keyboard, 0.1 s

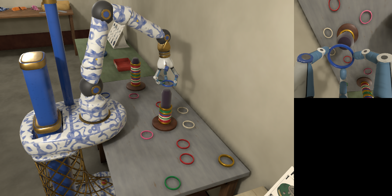R 118 577 1116, 12 99 -5, -86 13 49, 62, tips 0 -48 149, 30 19 134, -29 17 134. Base. Camera 837, 1 52 85, 100 -2 0

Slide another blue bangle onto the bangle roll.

> a2 s8 x15
